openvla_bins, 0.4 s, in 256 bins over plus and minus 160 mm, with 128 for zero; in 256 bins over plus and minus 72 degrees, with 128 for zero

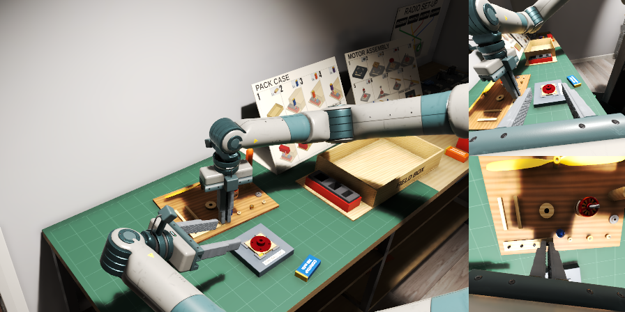R -26 167 1194, -4 83 55, 93 -18 33, 6. L -25 177 989, 69 0 72, 64 45 -62, 70. Base. Camera 835, 5 -83 -56

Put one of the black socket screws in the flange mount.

128 114 119 128 128 128 9 128 128 128 128 128 128 139 128 128 128
